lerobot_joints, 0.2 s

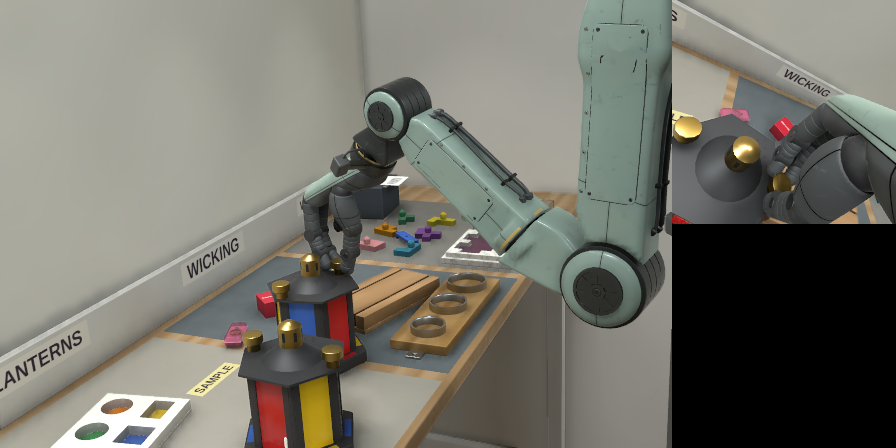R joints -19 -4 134 -8 -94 10, 477 130 141, 0 0 -100, 99 11 0, 16, tips 20 36 149, 31 69 150, 8 71 150, -13 48 79. Torso joints 694. Base. Camera -517 787 562, 80 -53 -29, -57 -82 -8
{"j1.pos": -19.3, "j2.pos": -4.3, "j3.pos": 134.4, "j4.pos": -7.5, "j5.pos": -93.7, "j6.pos": 9.8, "grip.pos": 14, "thumb_x.pos": 19.6, "thumb_y.pos": 35.5, "thumb_z.pos": 149.0, "index_x.pos": 31.1, "index_y.pos": 69.2, "index_z.pos": 150.2, "middle_x.pos": 8.3, "middle_y.pos": 71.3, "middle_z.pos": 150.3, "ring_x.pos": -13.3, "ring_y.pos": 48.2, "ring_z.pos": 78.8, "t1.pos": 693.6, "forward.pos": 0.0, "left.pos": 0.0, "turn_left.pos": 0.0}

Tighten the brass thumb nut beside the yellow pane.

{"j1.pos": -23.4, "j2.pos": -4.0, "j3.pos": 133.4, "j4.pos": -15.8, "j5.pos": -95.3, "j6.pos": 20.6, "grip.pos": 1, "thumb_x.pos": 23.6, "thumb_y.pos": 68.5, "thumb_z.pos": 137.0, "index_x.pos": 28.1, "index_y.pos": 54.2, "index_z.pos": 144.2, "middle_x.pos": 7.3, "middle_y.pos": 53.3, "middle_z.pos": 142.3, "ring_x.pos": -13.3, "ring_y.pos": 48.2, "ring_z.pos": 75.4, "t1.pos": 693.5, "forward.pos": -0.1, "left.pos": 0.0, "turn_left.pos": 0.0}
